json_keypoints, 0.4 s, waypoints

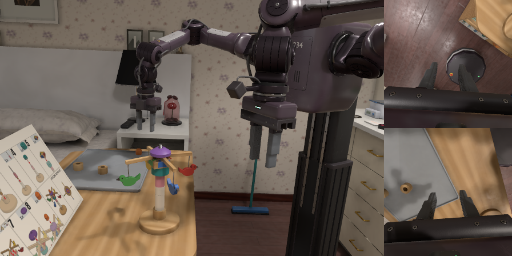R 482 -361 214, 0 1 -100, -64 77 1, 44. L 460 278 308, 0 0 -100, 0 -100 0, 40. Base. Camera 878 732 520, -47 -85 -25, -88 47 4
{"right": {"points": [482.1, -361.8, 333.9, 502.2, -385.3, 213.6, 461.6, -336.3, 214.1]}, "left": {"points": [460.0, 277.9, 427.7, 459.6, 247.9, 307.8, 459.8, 307.6, 307.7]}, "base": [0.0, 0.0, 0.000]}

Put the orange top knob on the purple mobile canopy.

{"right": {"points": [452.3, -492.6, 277.3, 477.0, -512.4, 157.2, 428.6, -470.8, 157.3]}, "left": {"points": [460.1, 277.3, 427.5, 459.6, 247.5, 307.5, 459.8, 307.3, 307.5]}, "base": [0.0, -0.1, 0.000]}
